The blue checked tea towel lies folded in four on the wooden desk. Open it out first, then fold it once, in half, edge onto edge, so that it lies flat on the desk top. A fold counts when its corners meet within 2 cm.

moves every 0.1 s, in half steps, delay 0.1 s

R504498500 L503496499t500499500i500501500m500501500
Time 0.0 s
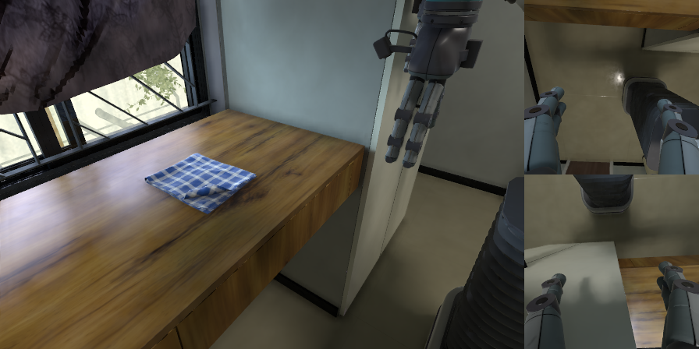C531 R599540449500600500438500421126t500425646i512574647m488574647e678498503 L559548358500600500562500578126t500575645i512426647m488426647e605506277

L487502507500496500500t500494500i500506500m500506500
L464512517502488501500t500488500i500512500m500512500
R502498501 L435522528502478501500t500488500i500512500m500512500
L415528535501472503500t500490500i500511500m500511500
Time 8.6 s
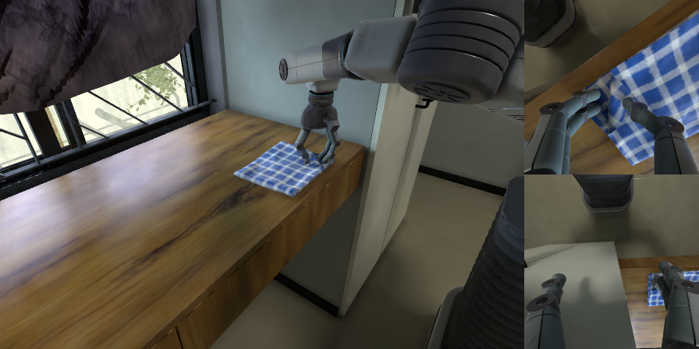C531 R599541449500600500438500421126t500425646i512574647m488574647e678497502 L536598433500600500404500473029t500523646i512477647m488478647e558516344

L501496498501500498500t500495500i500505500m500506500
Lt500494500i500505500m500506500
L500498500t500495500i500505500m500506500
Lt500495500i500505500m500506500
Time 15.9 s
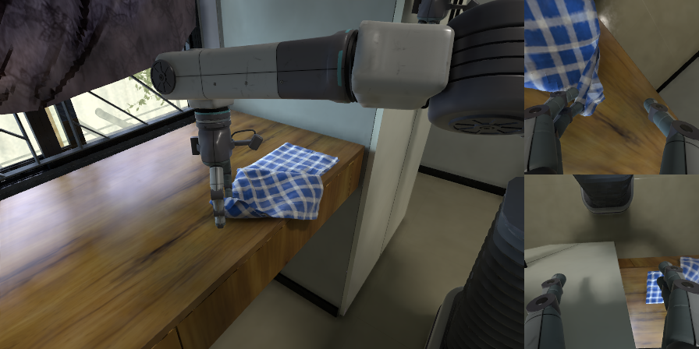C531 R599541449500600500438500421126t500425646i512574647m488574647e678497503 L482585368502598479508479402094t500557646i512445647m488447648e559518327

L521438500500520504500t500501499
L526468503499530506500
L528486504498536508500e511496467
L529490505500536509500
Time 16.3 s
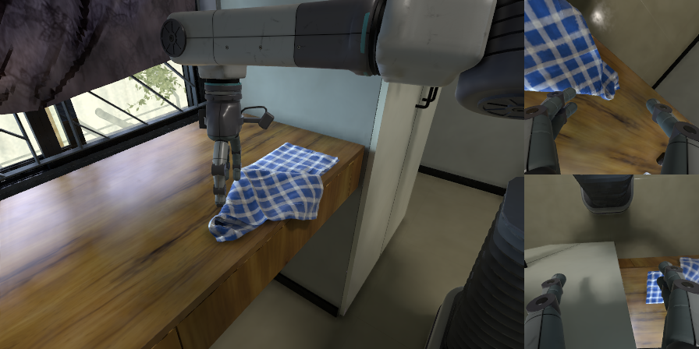C531 R599540449500600500438500421126t500425646i512574647m488574647e678497503 L485575369495598479492479403099t500559645i512442647m488442647e562512323

L529490505500534509500
L531490506500536509500
L531490506498536508500
L529490505498536508500
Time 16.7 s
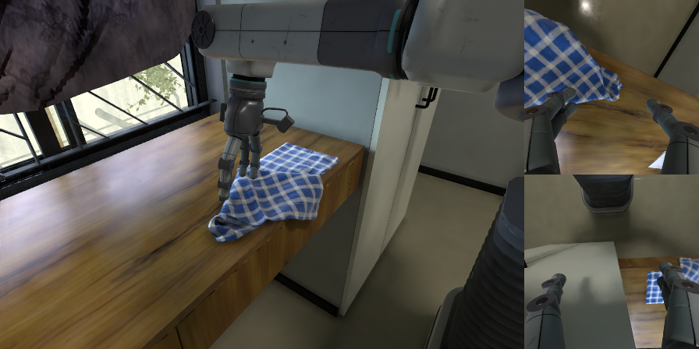C531 R599541449500600500438500421126t500425646i512574647m488574647e678497502 L491574370484597482469477408100t500559645i512442647m488442647e566512313

L528490506498536508500
L529492505500534509500
L529490505500534509500
L529490505498534508500
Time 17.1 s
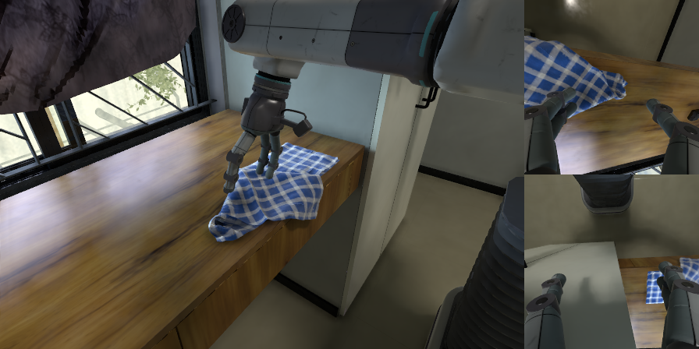C531 R599541449500600500438500421126t500425646i512574647m488574647e678498503 L496573371473595487448474419100t500559645i512442647m488442647e569513305

L529490505498536508500
L529492505499536506500
L529492505501536507500e508532468
L530490503500536509500e508536468
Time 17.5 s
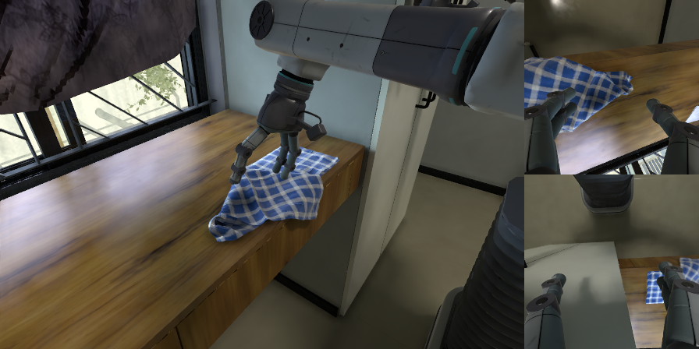C531 R599541449500600500438500421126t500425646i512574647m488574647e678498503 L501572372465594494430470435100t500559645i512442647m488442647e573517297

L530490503500536509500e510536469
L529492505498536508500e511532472
L529498505497534510500e506542476
L533504507498534512500e508552473
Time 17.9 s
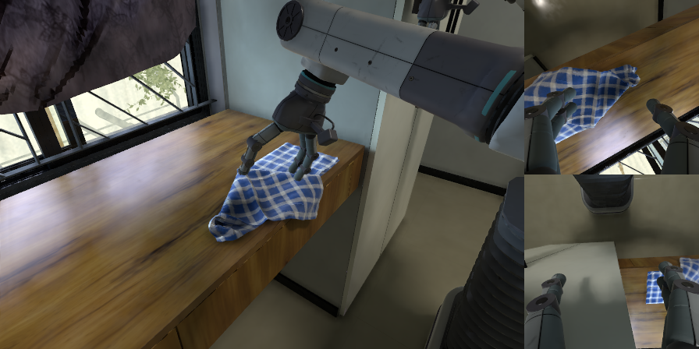C531 R599541449500600500438500421126t500425646i512574647m488574647e678498503 L506571373459591503418464456100t500559645i512442647m488442647e575525290

L536514508499534515500
L540520510500532516500
L542526511499532518500
L541526513499532518500
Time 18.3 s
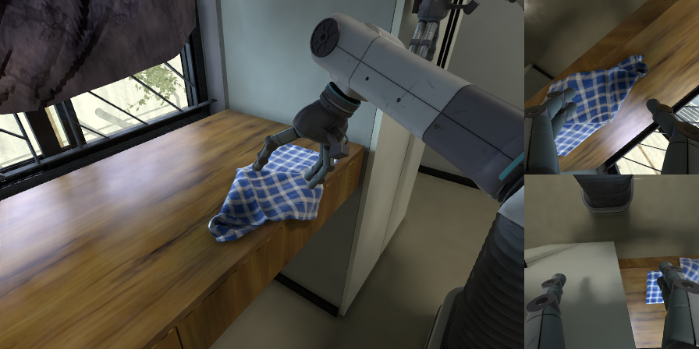C531 R599541449500600500438500421126t500425646i512574647m488574647e678497503 L514574376451586514414455477100t500559645i512442647m488442647e578540283

L541524513498532517500
L539524512498532517500
L540524510499532518500
L540526510499532518500
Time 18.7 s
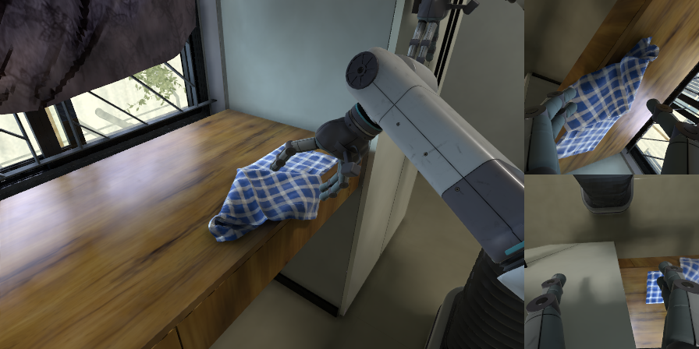C531 R599541449500600500438500421126t500425646i512574647m488574647e678497503 L521580379445580525417444497100t500559645i512442647m488442647e582561280

L539524512499532518500
L539524512499532518500
L539524512499532518500
L540526510498532520500
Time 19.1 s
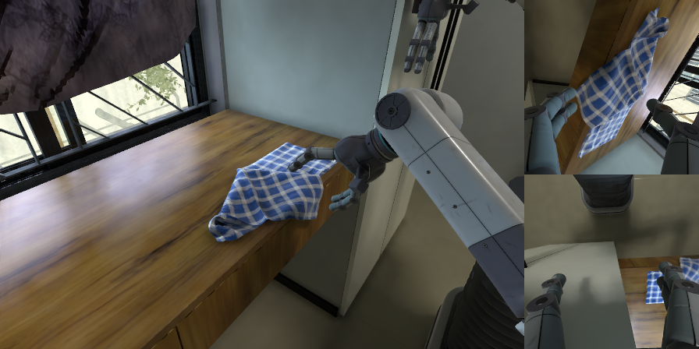C531 R599540449500600500438500421126t500425646i512574647m488574647e678497502 L529586381443572539427433516100t500559645i512442647m488442647e592579279

L539524512499532518500
L539526512499532518500
L537524511498532517500
L539526512498532517500
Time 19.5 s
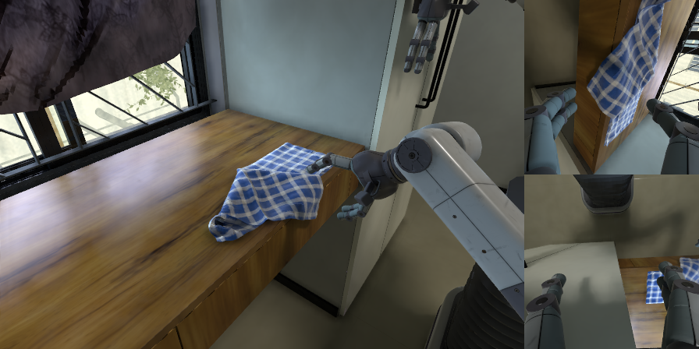C531 R599540449500600500438500421126t500425646i512574647m488574647e678497502 L537592384444565551442425532100t500559645i512442647m488442647e606590277

L536524513499530518500
L533520511500528516500
L527516508500524513500
L522512505499518511500
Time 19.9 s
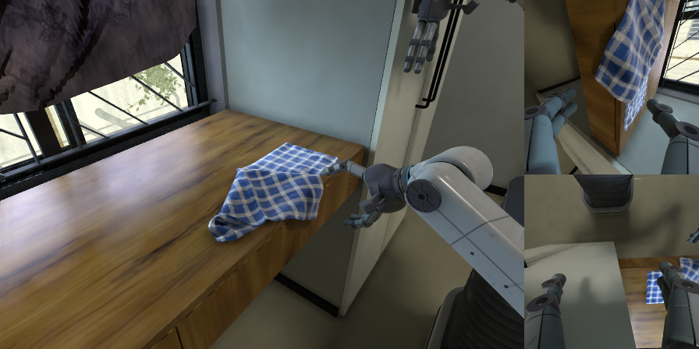C531 R599541449500600500438500421126t500425646i512574647m488574647e678497502 L544597387448559562460419543100t500559645i512442647m488442647e619594275

L514506503499510506500
hold
hold
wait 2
L501506498510498507500t500496500i500502500m500502500
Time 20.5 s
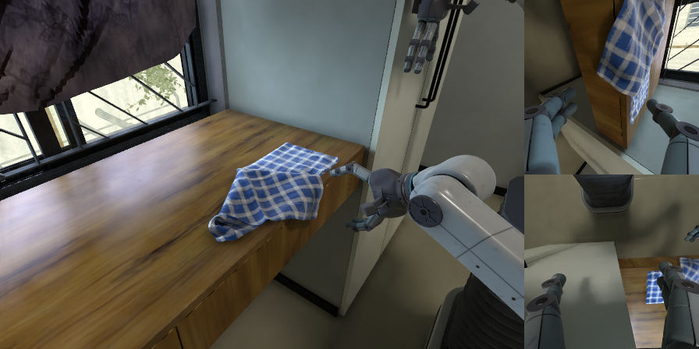C531 R599541449500600500438500421126t500425646i512574647m488574647e678497502 L546598387450557565466418546100t500559645i512442647m488442647e623594274

L499518497517494514500t500490500i500508500m500508500
L499524497523492520500t500487500i500511500m500511500
L499524497524492522500i500511500m500511500
L499526497524490522500i500511500m500511500
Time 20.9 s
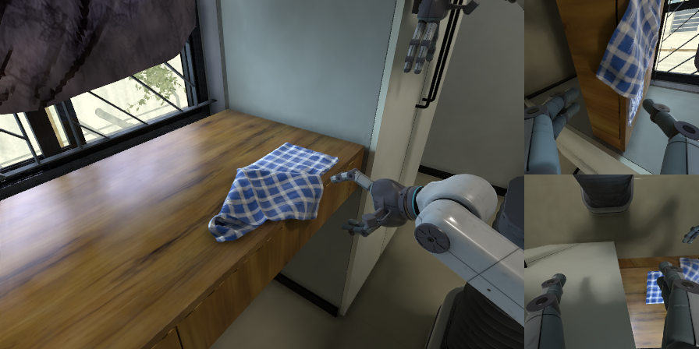C531 R599541449500600500438500421126t500425646i512574647m488574647e678497502 L545602387444546569472411536086t500551645i512448647m488448647e635598275

L497528496523490524500t500497500i500512500m500512500
L497528496525490525500t500497500i500512500m500512500
L497528496526490523500t500494500i500512500m500512500
L497526496524490522500t500492500i500511500m500511500
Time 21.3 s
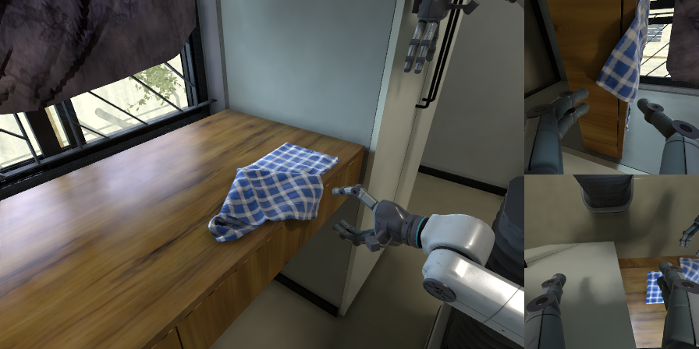C531 R599541449500600500438500421126t500425646i512574647m488574647e678497502 L544607387433523570486403518067t500545645i512461647m488461647e647598276

L495524497524490522500t500489500i500505500m500505500
L491524500526492523500t500488500i500505500m500505500
L486522504525494525500t500498500i500503499m500503499
L482520508522494526500t500496499i500507499m500507499
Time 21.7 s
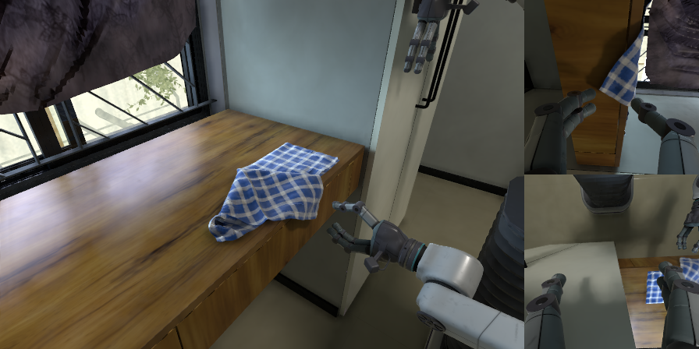C531 R599541449500600500438500421126t500425646i512574647m488574647e678497502 L542613386426499568501400500047t500534645i512470647m488470647e640594272

L478518511522494526500t500497500i500501500m500501500e463548535
L474516513522496523500i500501500m500501500e466550538
L474512513518498521500t500499500i500498500m500498500
L477502517512498516500t500498500m500499500
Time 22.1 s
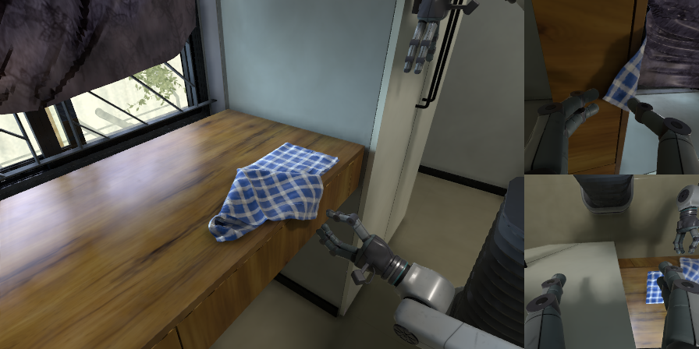C531 R599541449500600500438500421126t500425646i512574647m488574647e678498503 L537618388426475563519403484039t500530645i512474646m488474646e632602278

L479496518507500508500t500499500i500499500
L485490515503500504500
L494484506
L502480501
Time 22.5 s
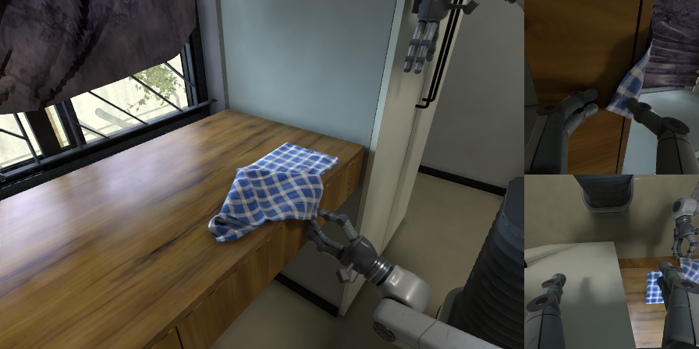C531 R599540449500600500438500421126t500425646i512574647m488574647e678498502 L532618391428465561527406478039t500529645i512473646m488473646e627607283

L503476499
L503476499
L503478499
L502484501
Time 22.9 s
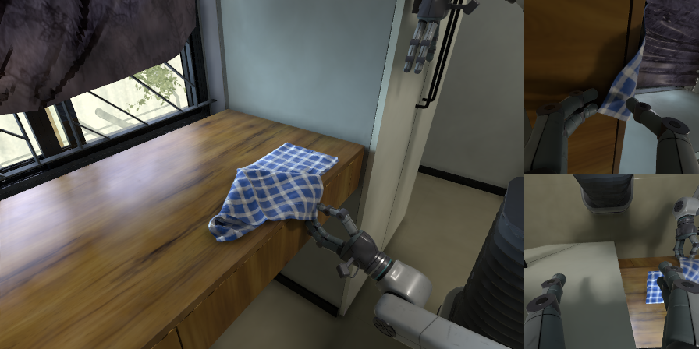C531 R599540449500600500438500421126t500425646i512574647m488574647e678498502 L532614391428466561526406478039t500529645i512473646m488473646e627606283

hold
hold
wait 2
L503490499t500498500i500502500m500502500
L502486501t500496500i500504500m500504500
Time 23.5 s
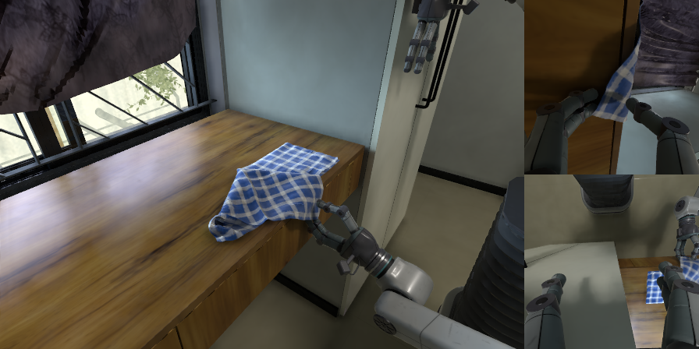C531 R599541449500600500438500421126t500425646i512574647m488574647e678498502 L532612391428466561526406478039t500529645i512473646m488473646e627606282

L502486501t500496500i500504500
L502488501t500496500i500504500m500504500
L502488501t500496500i500504500m500504500
L502488501t500496500i500504500m500504500
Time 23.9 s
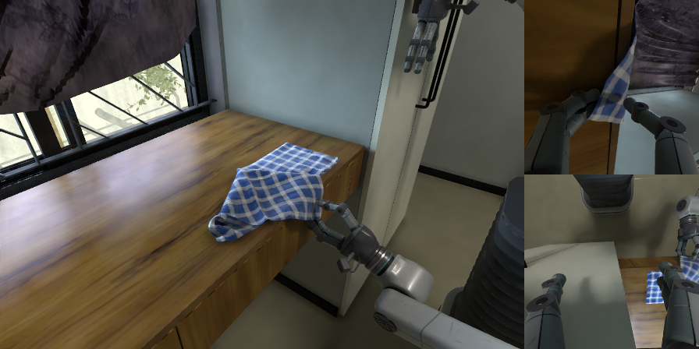C531 R599541449500600500438500421126t500425646i512574647m488574647e678498502 L532610391428466560527406478031t500525645i512477646m488477646e627605282

L503490499t500496500i500504500m500504500
Lt500496500i500504500m500504500
L505494498499500497500t500496500i500504500m500504500
L508494498496500495500t500496500i500504500m500504500
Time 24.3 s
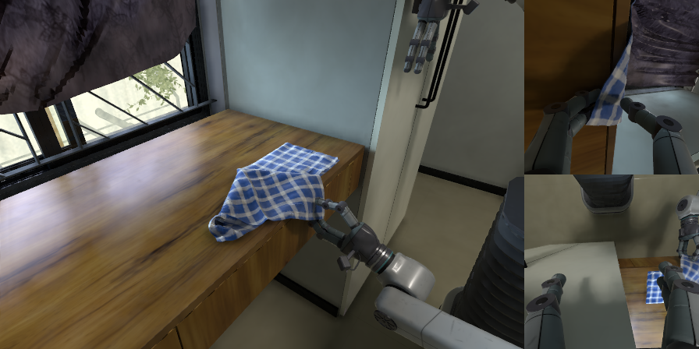C531 R599541449500600500438500421126t500425646i512574647m488574647e678498502 L532609391428466561526406478022t500520645i512481646m488481646e627605282

L506494497494500494500t500496500i500504500m500504500
L505494498493500492500t500496500i500504500m500504500
L505498498493500492500t500496500i500504500m500504500
L505498498495500493500t500496500i500504500m500504500
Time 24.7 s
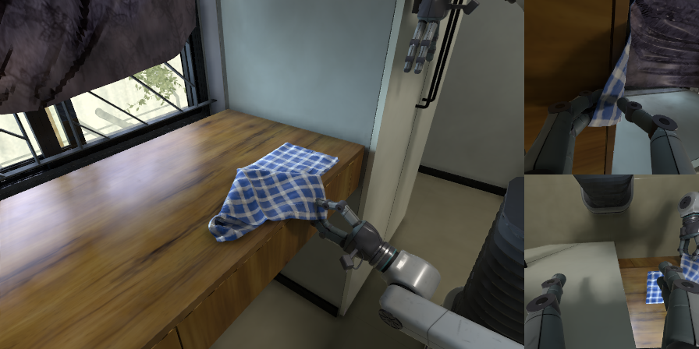C531 R599541449500600500438500421126t500425646i512574647m488574647e678498502 L533609391427472562522404482013t500515645i512485646m488485646e629604280

L503498499494500494500t500496500i500504500m500504500
L503500499494500494500t500496500i500504500m500504500
L503498499495500493500t500496500i500504500m500504500
L503496499495500493500t500496500i500504500m500505500
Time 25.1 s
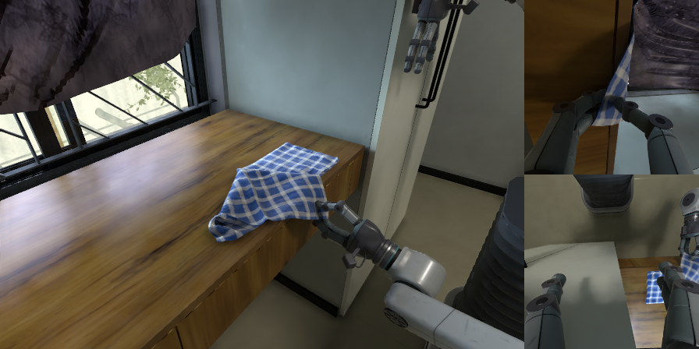C531 R599541449500600500438500421126t500425646i512574647m488574647e678498502 L533609391425478563517402486004t500511645i512490646m488490646e631603279

L504496500496500495500t500496500i500504500m500505500
L504494500497500496500t500496500i500505500m500505500
L507482495491500491500t500496500i500505500m500505500
L509466491483500481500t500495500i500505500m500506500
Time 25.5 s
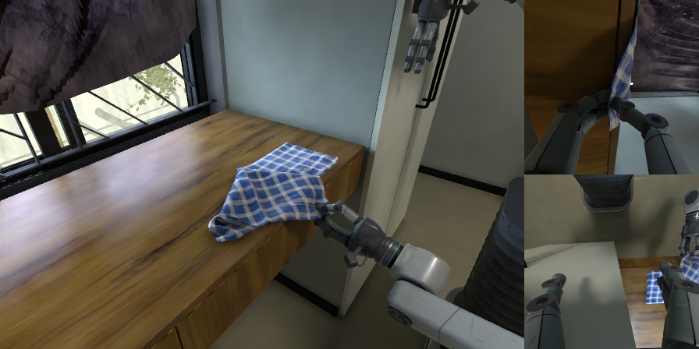C531 R599541449500600500438500421126t500425646i512574647m488574647e678498502 L533609391425483563513401489000t500507646i512494647m488494647e633603279

L511450492479500475500t500494499i500506499
L509438496478500474500t500494497i500504498m500505497e599592615
L504432502478500474500t500491496i500507497m500508496e554598639
L493434505478498474500m500509496e483582623
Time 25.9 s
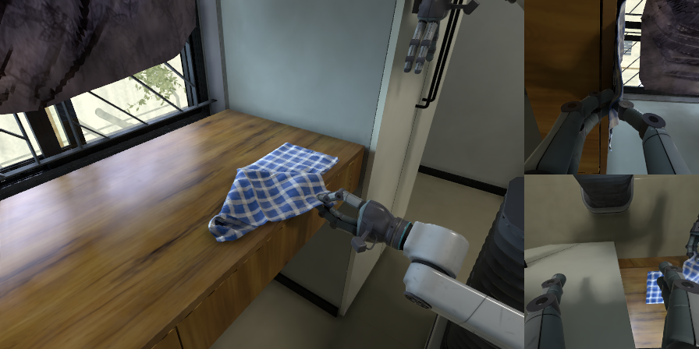C531 R599540449500600500438500421126t500425646i512574647m488574647e678498502 L535601390424503565497400502000t500507647i512495648m488495649e650613291

L489450503482496479500t500491496
L494474499491496488500i500507497
hold
hold
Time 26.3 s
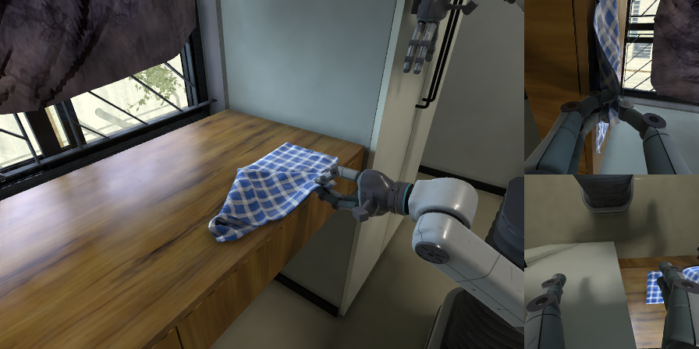C531 R599541449500600500438500421126t500425646i512574647m488574647e678498502 L533591390424522561483402514000t500507647i512495647m488495648e646625309

hold
L502498501
hold
hold
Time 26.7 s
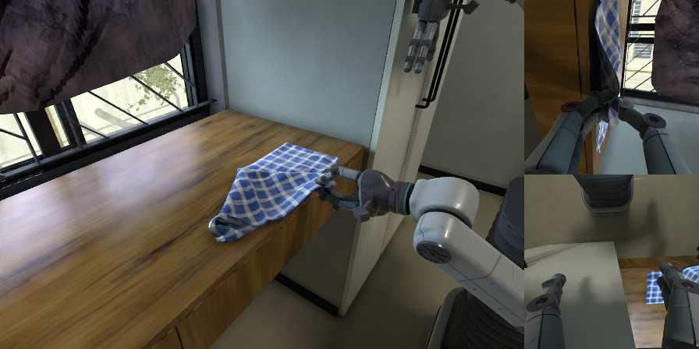C531 R599540449500600500438500421126t500425646i512574647m488574647e678498502 L533591390424522561483402514000t500507647i512495647m488495648e646625309

hold
L495470504492498489500
L489444508485496481500
L482426508482494474500
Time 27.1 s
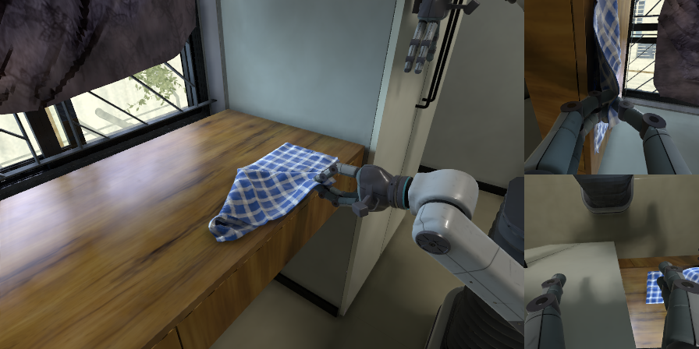C531 R599540449500600500438500421126t500425646i512574647m488574647e678498502 L532588391425527560478404517000t500507647i512495647m488495648e642626310

L480424507481494472500
L478422506480494471500
L476424507480494471500e308418514
L469424511480492471500e317384494
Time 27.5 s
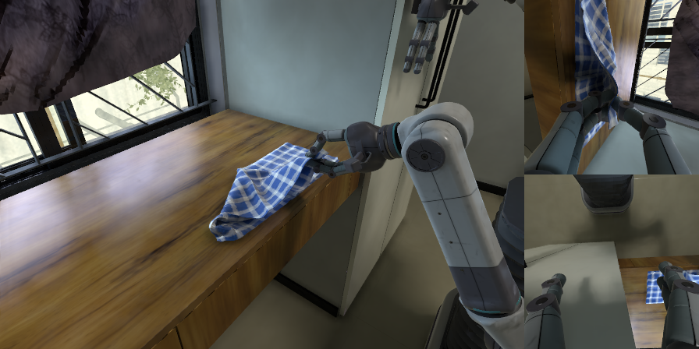C531 R599541449500600500438500421126t500425646i512574647m488574647e678498502 L527573392430550552459413528000t500507647i512495647m488495648e607623317

L461430513481488472500e344366486
L451430514482484474500e368356492
L446436516486480476500e399366506
L439440517487478477500e417376523
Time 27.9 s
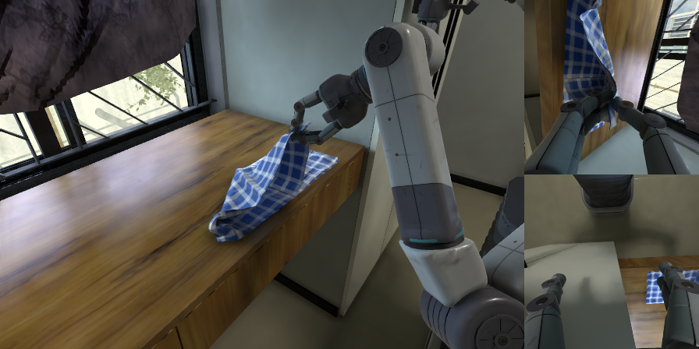C531 R599541449500600500438500421126t500425646i512574647m488574647e678497502 L518560395438569537440427534000t500507647i512495647m488495648e573596316

L431444517487478477500e432386538
L426452519490480481500e450398541
L419458520492480485500e463406539
L410470519496478491500e473416533
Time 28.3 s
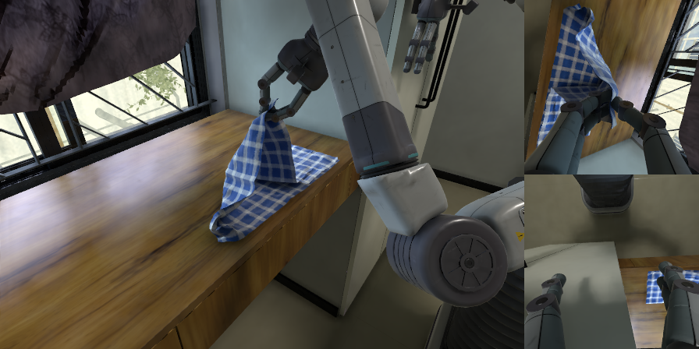C531 R599541449500600500438500421126t500425646i512574647m488574647e678498502 L502551398445581521424442529000t500507647i512495647m488495648e558571322

L404482518499478497500e479430530
L399494518502480501500e485444531
L401504519503480504500e489466544
L401516519505480507500e491482550
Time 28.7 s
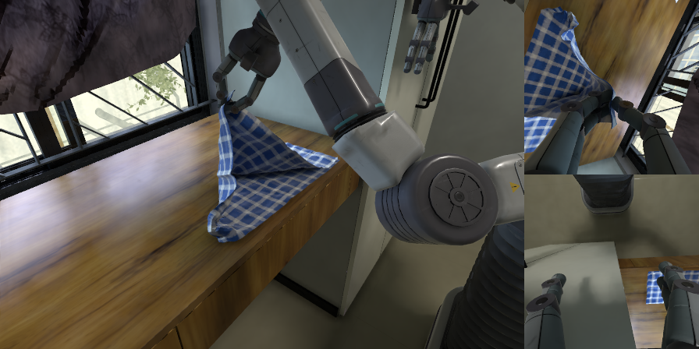C531 R599541449500600500438500421126t500425646i512574647m488574647e678498503 L481549400446584511418445516000t500507647i512495647m488495648e554556328

L404528518505482512500
L407542516505486516500
L413550517505488521500
L419558515506488522500
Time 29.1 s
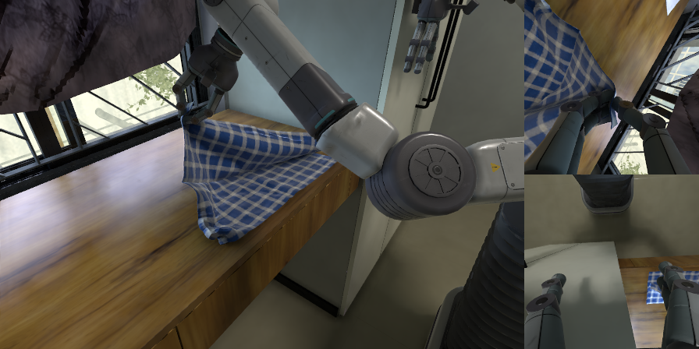C531 R599541449500600500438500421126t500425646i512574647m488574647e678498502 L460556403439579506421439504000t500507647i512495647m488495648e552553336

L423562515506488522500
L431568515506490522500e500514525
L436576513506492522500e501510519
L447578510506494522500e501514514
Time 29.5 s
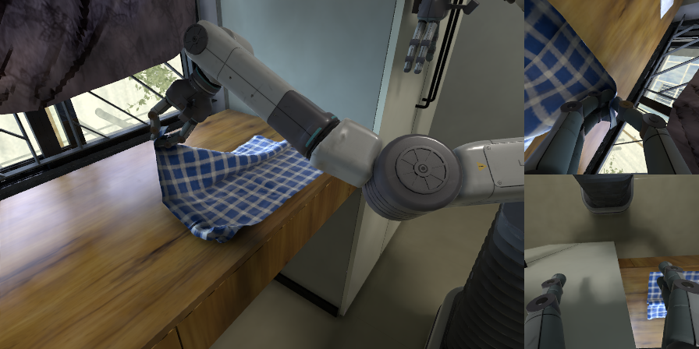C531 R599541449500600500438500421126t500425646i512574647m488574647e678497502 L444570405429570502430429494000t500507647i512495647m488495648e552556341

L458580511505498521500e502524517
L466570511504500518500e502520517
L475560509504500514500e501514519
L483546507505500512500e501506519
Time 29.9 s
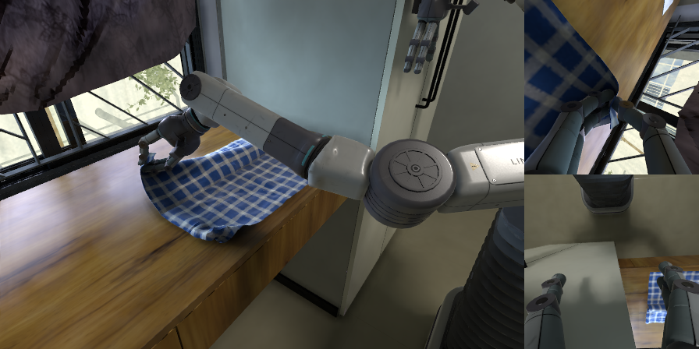C531 R599541449500600500438500421126t500425646i512574647m488574647e678497503 L434586406420560502440421490000t500507647i512495647m488495648e553559342

L488536505503500511500e501502519
L495514502
hold
L504496500500500500500
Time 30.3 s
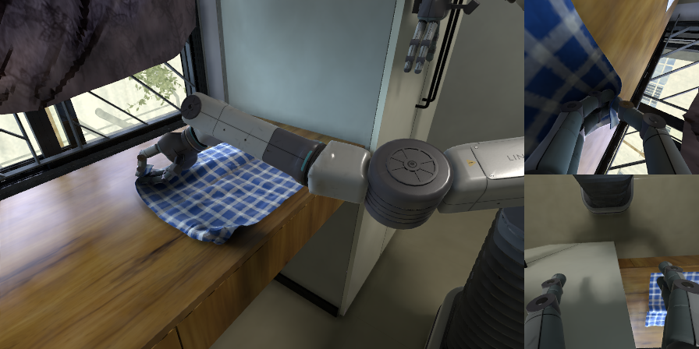C531 R599541449500600500438500421126t500425646i512574647m488574647e678497502 L431593407417556503445418488000t500507647i512495647m488495648e553560343

L504496500
hold
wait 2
L504492500m500508497
L502488501t500502499i500496500m500497499
